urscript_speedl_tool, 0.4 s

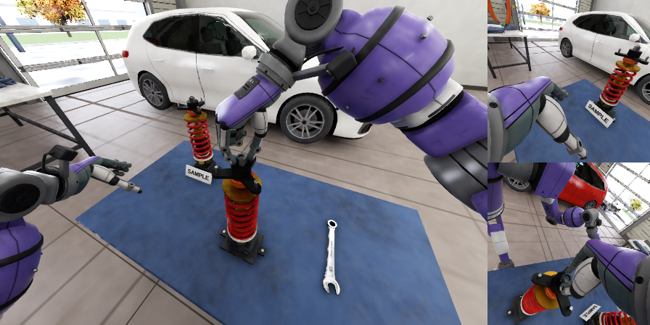R -4 194 248, 0 100 0, -95 0 -31, 10, tips 15 29 124, 16 65 126, 6 44 74, -10 40 66. L -306 316 311, 49 77 42, 66 -1 -75, 96, tips 15 12 123, 21 -105 124, 4 -106 126, -12 -107 122. Base. Camera 1266, 0 65 76, 100 0 0

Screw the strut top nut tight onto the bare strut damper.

speedl(in_tool([0.001, 0.002, 0.000, -0.02, -0.01, -0.35]), a=5) # right
rq_move(238) # right
set_thumb([0.000, 0.000, 0.000]) # right
set_index([0.000, -0.014, 0.000]) # right
set_middle([0.000, 0.000, 0.000]) # right
set_ring([0.000, 0.000, 0.000]) # right
speedl(in_tool([0.000, 0.000, 0.000, 0.00, 0.00, 0.00]), a=5) # left
rq_move(0) # left
set_thumb([0.000, 0.000, 0.000]) # left
set_index([0.000, 0.000, 0.000]) # left
set_middle([0.000, 0.000, 0.000]) # left
set_ring([0.000, 0.000, 0.000]) # left
set_base([0.000, 0.000, 0.000])
